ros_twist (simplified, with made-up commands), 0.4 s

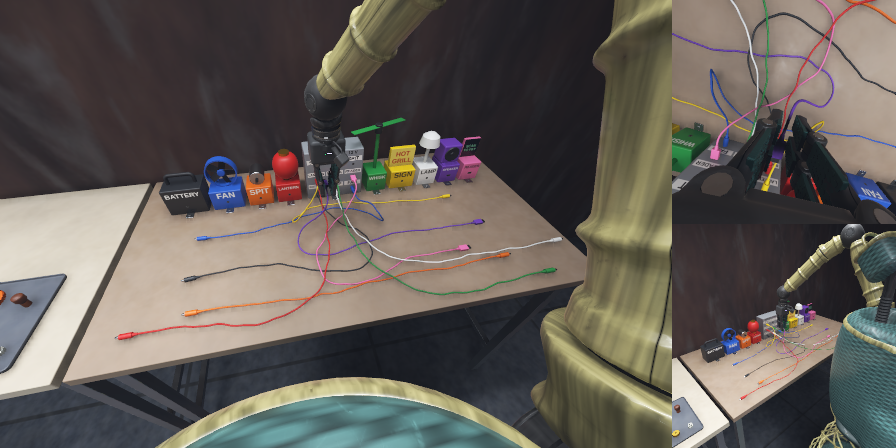R 702 -121 164, 7 0 -100, -1 100 0, 16. Base. Head -13 44. Camera 130 -17 590, 70 -16 -70, -22 -98 0

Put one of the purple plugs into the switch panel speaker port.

twist: {linear: {x: 0.108, y: -0.125, z: -0.057}, angular: {x: 0.01, y: 0.00, z: -0.04}}
gripper: {position: 0.000}
cmd_vel: {linear: {x: 0.000, y: 0.000}, angular: {z: 0.000}}
head: {pan: 0.00, tilt: 0.00}
